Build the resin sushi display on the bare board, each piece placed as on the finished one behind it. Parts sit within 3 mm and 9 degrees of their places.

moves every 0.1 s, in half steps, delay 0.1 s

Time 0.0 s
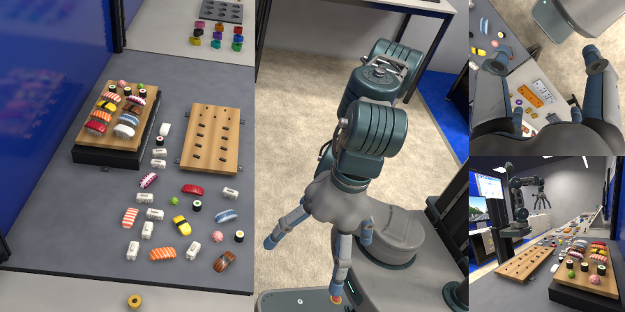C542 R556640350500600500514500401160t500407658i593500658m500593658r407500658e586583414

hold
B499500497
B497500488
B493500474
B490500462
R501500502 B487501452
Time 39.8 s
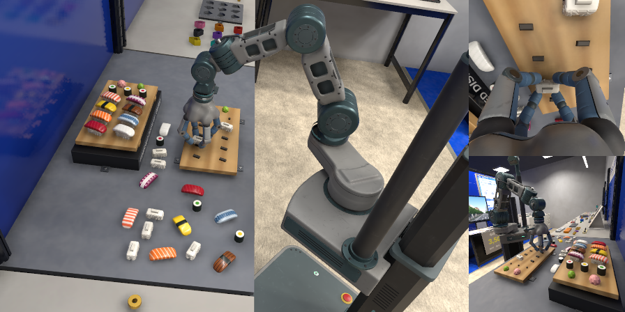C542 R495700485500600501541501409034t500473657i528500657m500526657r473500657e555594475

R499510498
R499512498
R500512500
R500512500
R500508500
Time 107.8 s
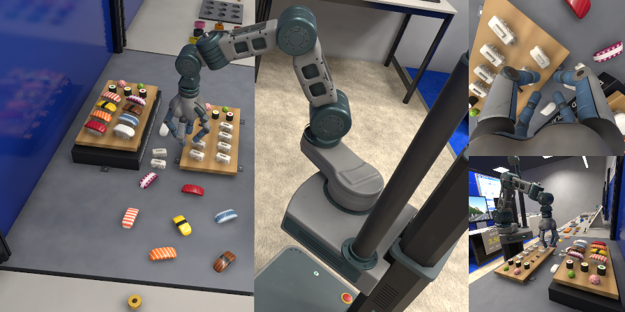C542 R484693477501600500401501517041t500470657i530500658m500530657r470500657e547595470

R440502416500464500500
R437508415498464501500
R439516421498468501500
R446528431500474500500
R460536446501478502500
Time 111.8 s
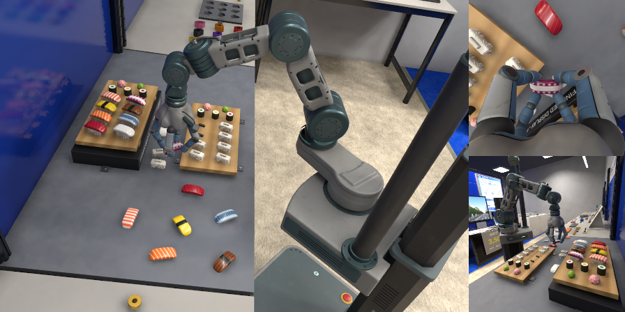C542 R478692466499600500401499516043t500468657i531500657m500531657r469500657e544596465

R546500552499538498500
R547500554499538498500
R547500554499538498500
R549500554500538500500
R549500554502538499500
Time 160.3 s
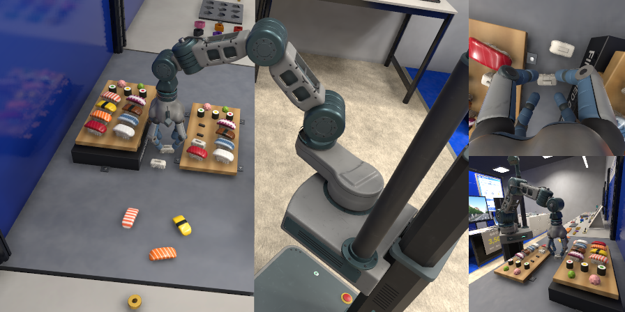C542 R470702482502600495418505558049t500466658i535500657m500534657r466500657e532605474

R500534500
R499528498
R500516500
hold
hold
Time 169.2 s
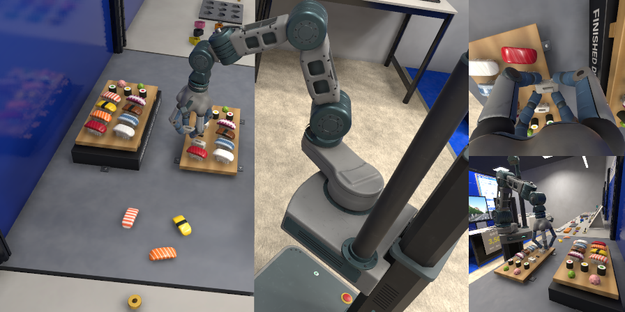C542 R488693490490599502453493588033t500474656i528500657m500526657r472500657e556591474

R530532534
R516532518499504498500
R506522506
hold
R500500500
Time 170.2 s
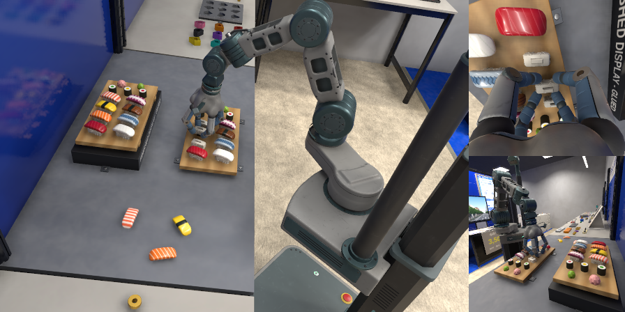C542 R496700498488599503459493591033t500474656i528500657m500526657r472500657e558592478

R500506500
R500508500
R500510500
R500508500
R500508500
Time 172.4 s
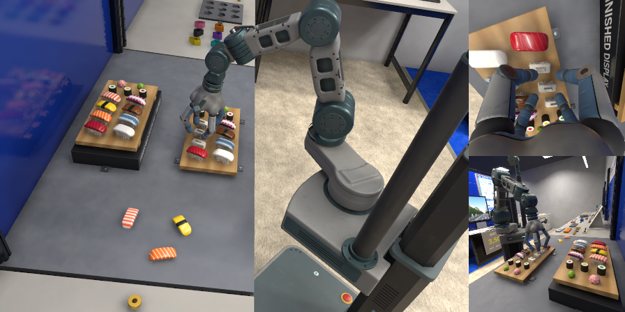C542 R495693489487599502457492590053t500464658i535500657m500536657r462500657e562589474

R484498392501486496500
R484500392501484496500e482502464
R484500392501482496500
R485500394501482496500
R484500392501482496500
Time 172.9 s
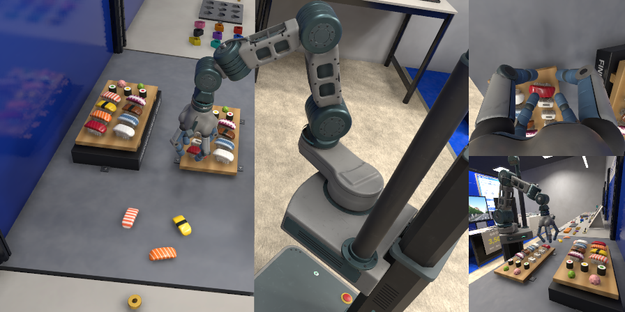C542 R491691460490600501444493583053t500464658i535500658m500536657r465500657e558588463

R484500390501482496500
R486500391501482496500
R484500392499482496500
R484500392499482496500
R485500394499482496500
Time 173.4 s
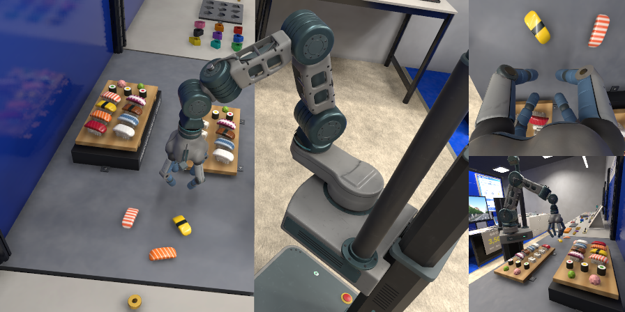C542 R487691431494600501431495572053t500464658i535500658m500536657r465500657e549589450

R485500394501482496500
R484502392499482496500
R484508392499484496500
R486516397499486498500
R487528408499488498500
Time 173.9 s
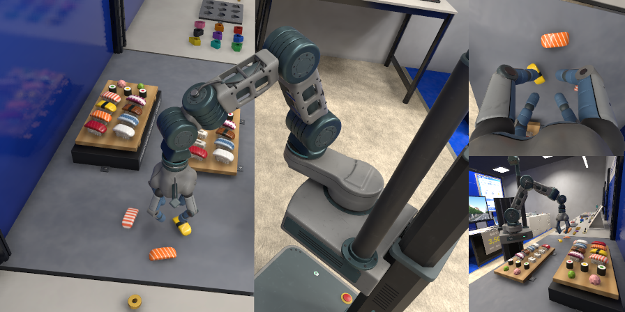C542 R483692402498600500420498560053t500464658i535500658m500536657r465500657e539594433

R490538423499490498500
R494542449499492498500
R495538472
R499522490498498501500
R501508497
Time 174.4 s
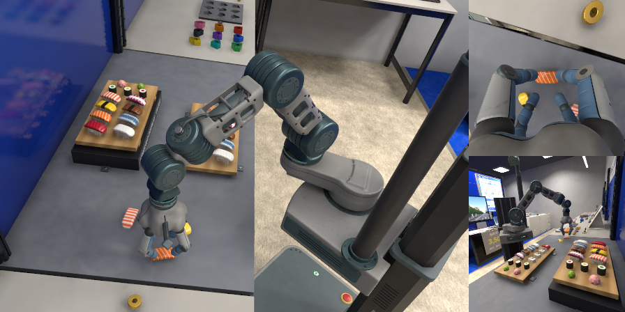C542 R480702384501600501415500553053t500464658i535500658m500536657r465500657e531601420

hold
hold
R499508503t500495500i505500500m500505500r495500500
R499518503
R499524503m500504500
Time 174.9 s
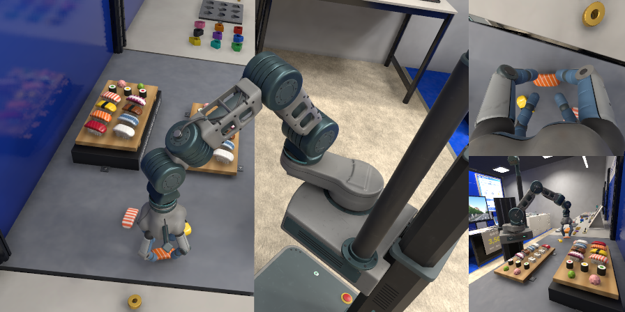C542 R480703384500600500415500553054t500464658i536500658m500537657r464500658e531601420

R500526500
R500522500
R500516500
R500508500499500503500
hold
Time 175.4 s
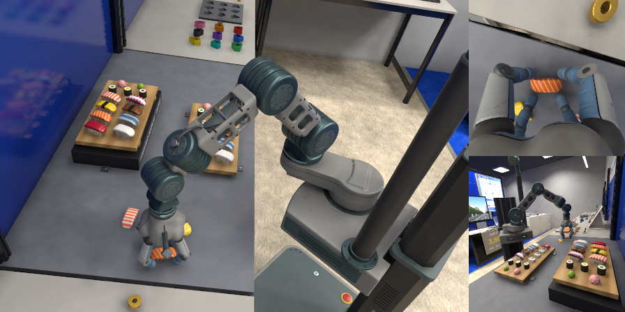C542 R480709384500600500415500553062t500459658i540500658m500540657r460500658e529604418

hold
R501502502t500506500i494500500m500495500r505500500
R500506500
R500504500i494500500r505500500
Rt500506500i494500500m500495500r505500500
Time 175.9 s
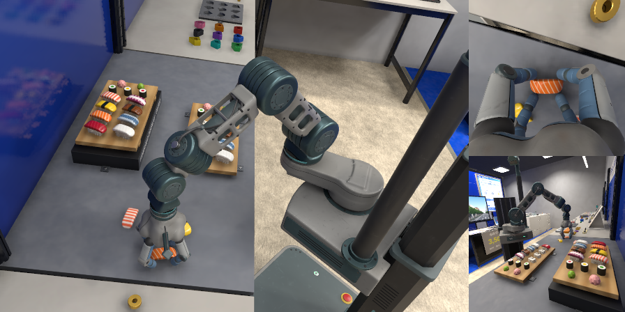C542 R480710384499600500415500553055t500463658i537500658m500538657r463500658e529604419

Rt500505500i494500500m500495500r505500500
Rt500506500i494500500r505500500
Rt500506500i494500500m500495500r505500500
R500498500t500503499i495500498m500496499r504500499
R501482502t500505498i491500496m500491497r509500497
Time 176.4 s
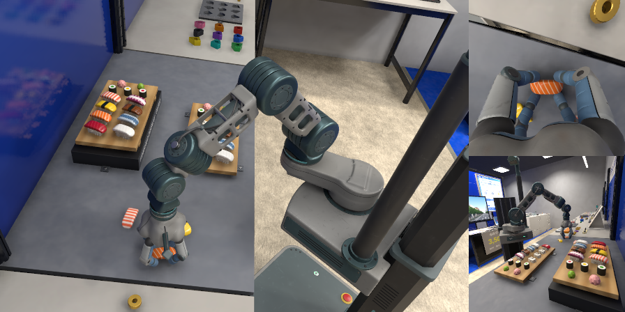C542 R480710384499600500415500553045t500470658i531500659m500533658r467500658e529604419

R502462506t500508496i487500494m500487495r514500495
R504442526500504500500
R508434550500510500500r513500495
R512442576500514500500e535470562
R515456594502516499500e539474569
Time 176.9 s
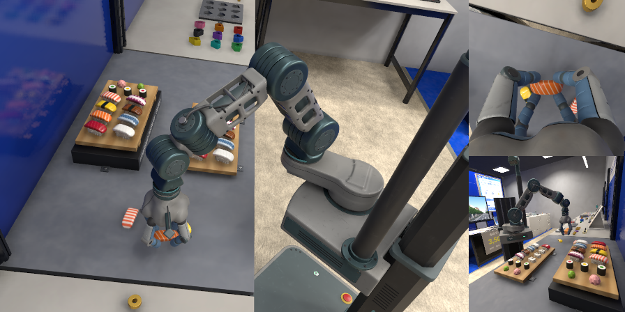C542 R481697391499600499418499557043t500471657i529500657m500532657r468500658e534598425

R515470605501516497500
R515482606499516498500
R514492609500518500500
R516498610500520500500
R516500610502520499500
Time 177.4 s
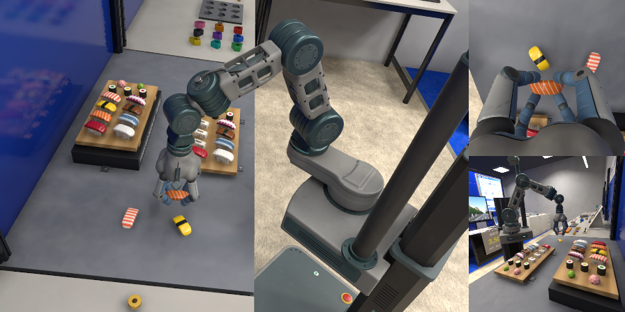C542 R485692420499600500428500569043t500471657i529500657m500532657r468500658e544592443

R516500610502520499500
R516500610499520498500
R516500610499520498500
R516500608500520500500
R516500608502518499500t500506498i489501496m499487495r513501495
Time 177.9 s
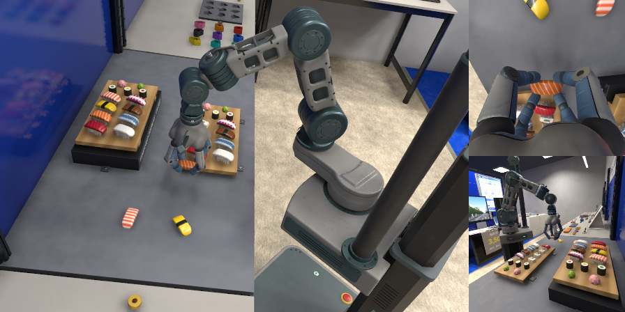C542 R490692449500600499442500582043t500471657i529500657m500532657r468500658e551590457

R516500608502518499500
R515500606500516500500
R513502601500514500500
R514508588502512499500
R509518562502508499500
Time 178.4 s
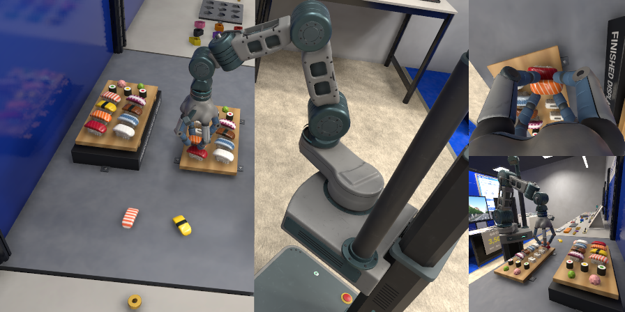C542 R494692478500600500455500589043t500470657i529500657m500532657r468500658e555590469

R506524538i489501496m499488495r513501495
R502518518501502502500i489501496m499488495r513501495
Ri489501496m499488495r513501495
Ri489501496m499488495r513501495
Ri489501496m499488496r513501495
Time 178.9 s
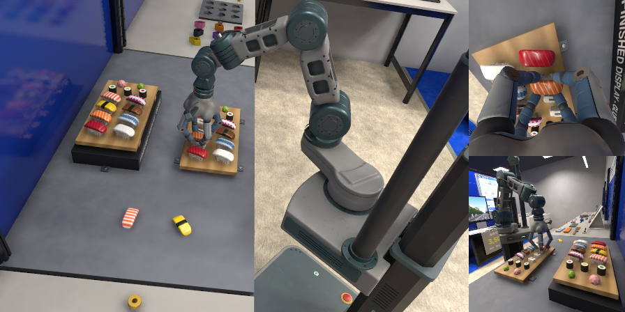C542 R495696485499600500458500591043t500470657i529500657m500532657r468500658e554591473

Ri489501496m499488496r513501495
R501502497i489501496m499488496r513501495
R501506496500498500500i489502496m499487496r513502495
R499510496i489502496m499487496r513502495
R499512498i489502496m498487495r513502495
R500512500i489502496m498487495r513502495
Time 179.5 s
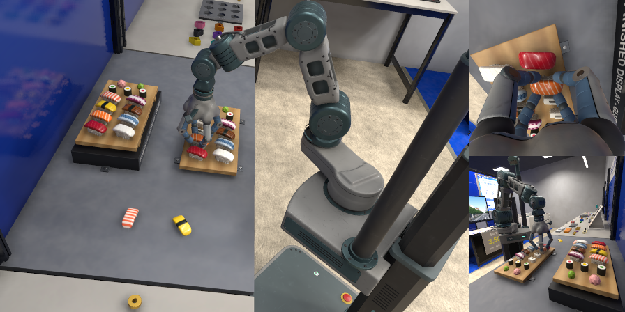C542 R495698484499600500457500590043t500470657i529500657m500532657r468500658e554591473

R500510500i489502496m498488495r513502495
R500506500i489502496m498488496r513502495
Ri490502496m498488496r513502495
Ri490502496m498488496r513502495
Ri490502496m498487495r513502495
Rt500505498i492501497m499490496r510501496
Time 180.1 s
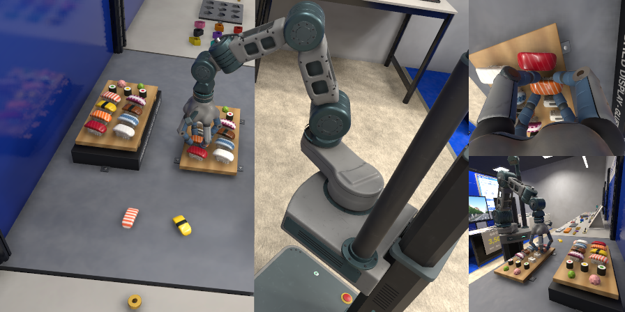C542 R495699484499600500457500590043t500470657i530500657m500532657r468500657e553592473

Rt500502499i497500499m500497499r503500499
Rt500499500i501500500m500501500r499500500
Rt500497500i503500500m500503500r497500500
Rt500495500i505500500m500505500r495500500
Rt500493500i507500500m500506500r494500500
Rt500495500m500504500r497500500
Rm500501500
R499496498i501500500
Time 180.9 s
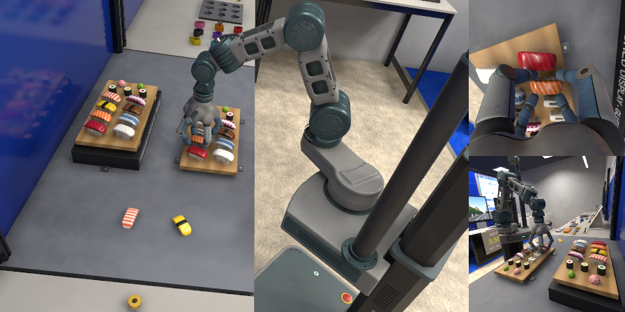C542 R495699484499600500457500590056t500464657i537500658m500539657r462500658e553592473

R499478496t500498501
R500460487500502500500
R497462457500508500500
R494476422500514500500t500501500
R492490402499518498500
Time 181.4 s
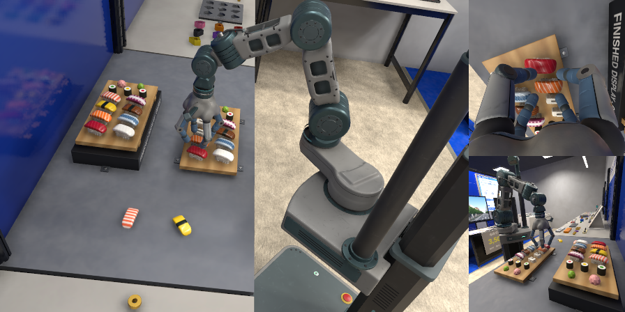C542 R495692478499600500460500592057t500462658i538500658m500538657r462500658e556590470

R494498397499522498500
R494500397500524500500e490500463
R494500395500526500500
R492500397500526500500
R492500396498526501500
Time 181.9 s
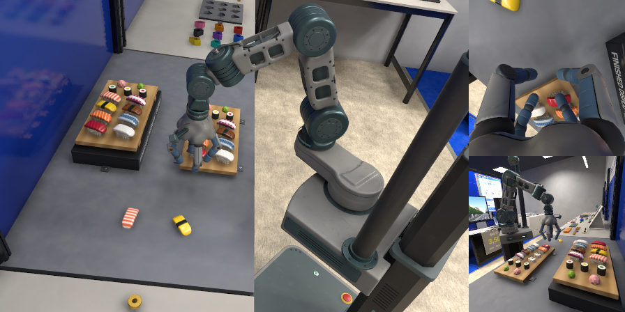C542 R493692450500600500481499598056t500463658i538500658m500538657r462500658e554588459

R492500396498526501500
R494502397499526498500
R492510397499524498500
R493518399500522500500
R493526414498520501500
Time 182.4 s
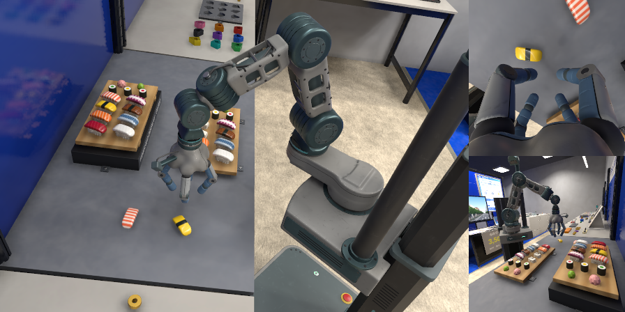C542 R491693422500600500505500600056t500463658i538500658m500538657r462500658e548589446

R496534430498516501500
R497540453500512500500
R498536473
R499522490499502503500
hold
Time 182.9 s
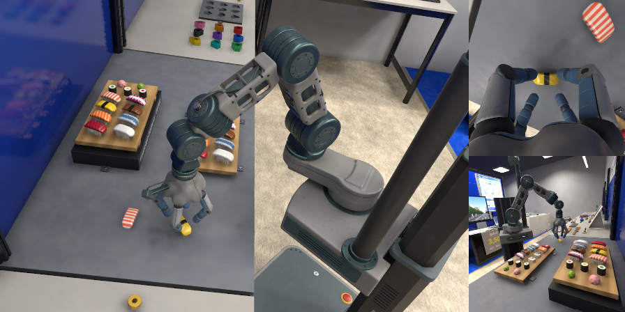C542 R490702408501600501516499599056t500463658i538500658m500538657r462500658e540593435

hold
hold
R501516502499500498500t500497500i503500500m500503500r498500500
R501530502
R500534500m500502500
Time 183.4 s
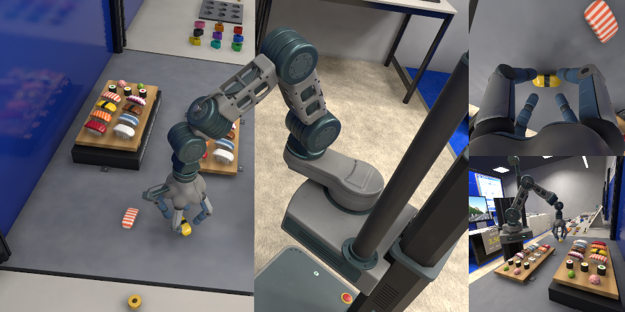C542 R490705408500600500516500599059t500461658i539500658m500539657r461500658e539593435

R500528500
R501516502
hold
hold
hold
R500502500t500506500i494500500m500495500r505500500
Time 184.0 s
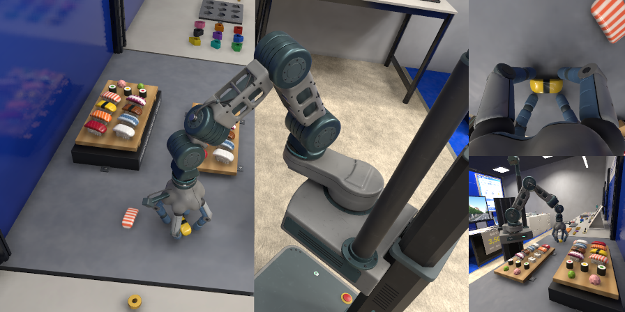C542 R490710408500600500516500599062t500460658i541500658m500540657r460500658e536595433

R500504500
Rt500506500r505500500
Rt500506500i494500500m500495500r505500500
Rt500506500i494500500m500496500r505500500
Rt500506500m500496500r505500500
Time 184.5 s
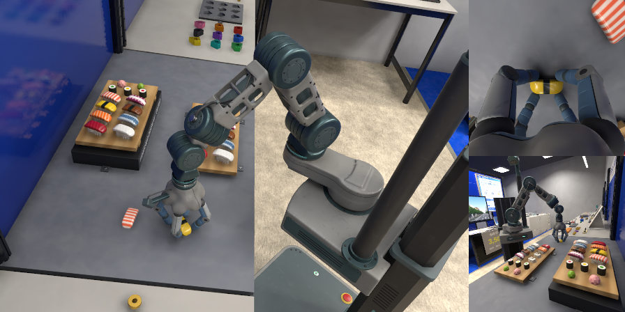C542 R490710408500600500516500599048t500468658i534500658m500535657r466500658e536596433

Rt500501500i494500500m500495500r501500500
R500498500t500503499i496500499m500497499r504500499
R500482500t500506497i492500497m500492497r509500497
R499462504500498500500t500510496i488500495m500488495r514500495
R502442527500494500500m500487495
R504434551500490500500t500508497
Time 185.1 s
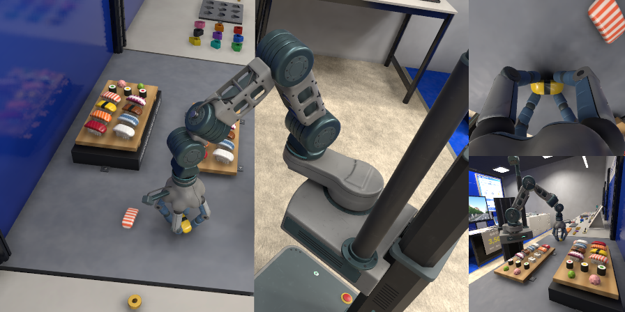C542 R490706408500600500516500599043t500471657i530500658m500533657r468500658e538594434

R506442578500484500500r513500495
R505456595500482500500
R506472605501480497500
R508484609501480497500
R506492611500478500500
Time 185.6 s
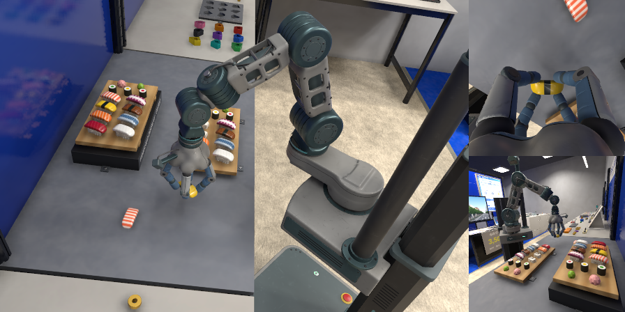C542 R491693429500600500501500600043t500471657i530500657m500532657r468500657e549589448

R506498611500478500500
R506500611502478499500
R506500609502476499500
R506500611500478500500
R508500611500478500500
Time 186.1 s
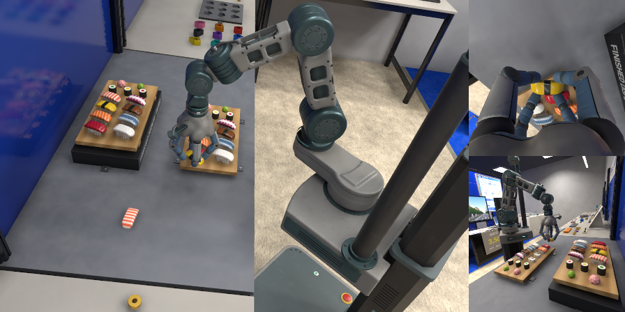C542 R493692459501600500480500598043t500471657i530500657m500532657r468500657e554588461

R508500611500480500500
R508500609502482499500e507514548
R505504601502484499500
R505508589500486500500
R503518562501490502500
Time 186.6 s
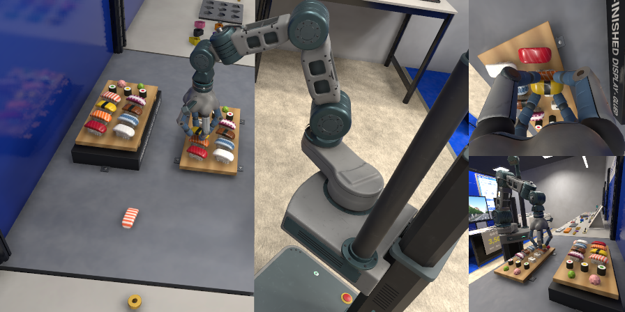C542 R495692489501600500463500593043t500471657i530500657m500532657r468500657e555591474

R501524537
R501516516502498499500
hold
Ri489501495m499487495r513501495
Ri489501495m499487495r513501495
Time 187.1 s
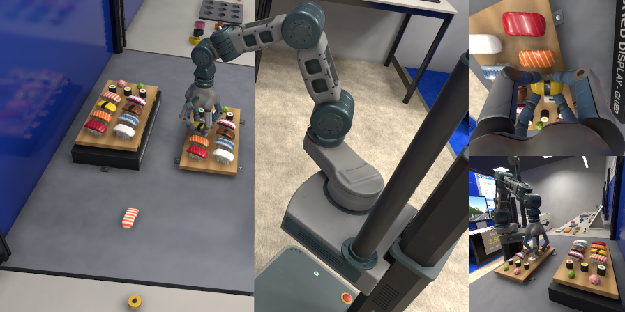C542 R495696498501600500458500591043t500471657i530500657m500532657r468500657e554594479

Ri489501495m499487495r513501495
R500500500i489501496m499488496r513501495
R502502499i489501496m498488496r513501495
R503504497t500507498i489501496m498488496r513501495
R503508497i489501496m498487495r513501495
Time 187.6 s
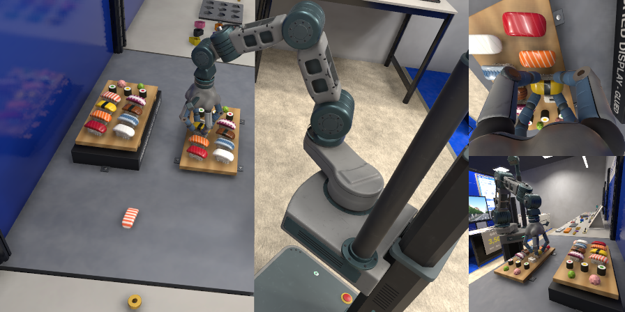C542 R496696498501600500458500591042t500471657i530500657m500532657r468500657e554594479

R501512497i489501496m498487495r513501495
R500512500i489501496m498487495r513501495
R500512500i489501496m498488495r513501495
R500508500i489501496m498488495r513501495
Ri489501496m498488496r513501495
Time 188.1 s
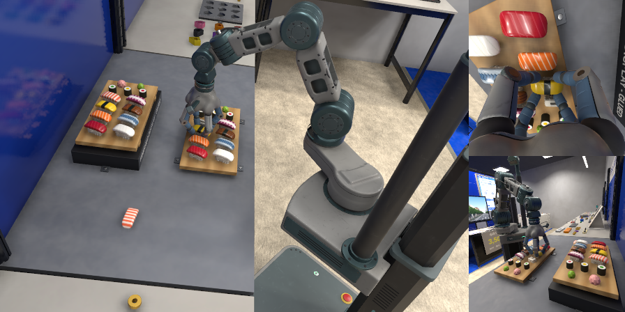C542 R496699498501600500458500591042t500471657i530500657m500532657r468500657e553594479

Ri489501496m498488496r513501495
Ri490501496m498488496r513501495
Ri490501496m498487495r513501495
Rt500504499i495501498m499494498r507501498
Rt500501500i499500500m500500501r499500500
Rt500498500i502500500m500502500r498500500
Rt500496500i504500500m500504500r496500500
Rt500492500i506500500m500506500r495500500
Rt500492500i507500500m500507500r495500500
Rt500495500i504500500m500502500r498500500
Rt500497500m500499500
